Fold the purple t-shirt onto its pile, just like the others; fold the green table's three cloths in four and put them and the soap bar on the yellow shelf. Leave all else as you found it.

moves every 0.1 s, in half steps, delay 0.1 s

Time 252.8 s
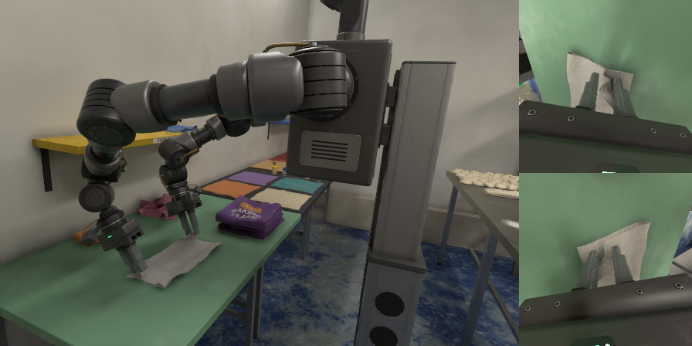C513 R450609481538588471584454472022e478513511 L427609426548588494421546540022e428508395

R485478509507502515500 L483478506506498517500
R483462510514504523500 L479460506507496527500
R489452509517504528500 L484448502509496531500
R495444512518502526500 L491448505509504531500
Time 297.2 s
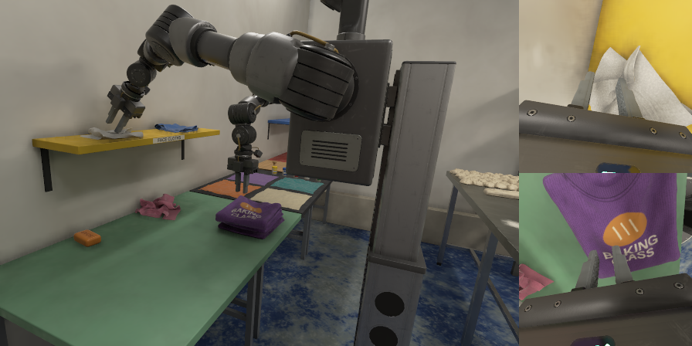C513 R487583527500600500588500452022e510485574 L377526504445580523575560472034e448464436

L488496459498500498500
L494490461499500494500
L501482466499500494500
L507476467497500494500
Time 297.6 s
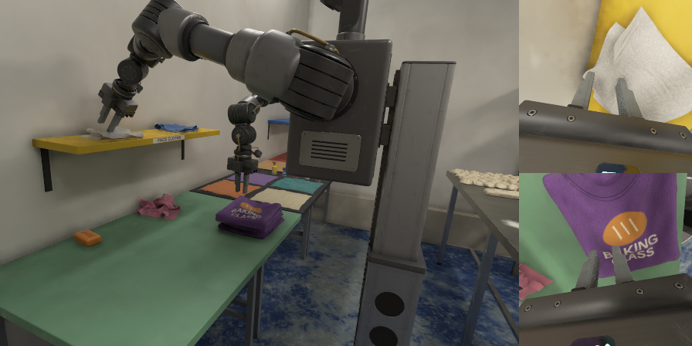C513 R486583526500600500588500452022e510485574 L374524495446581523576558472034e443461428

L515474471497500494500
L520470478e494478477
L522468482498500496500
L522468484498500496500
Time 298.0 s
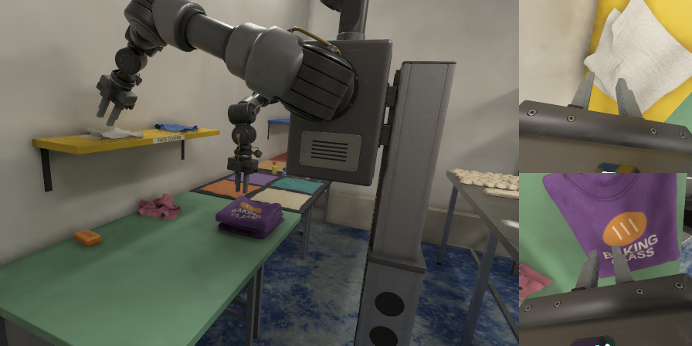C513 R486583527500600500588500452022e510485574 L378519490449583522578555471034e442456422

L517474488
L515482491498500498500
L507488495
L502496498
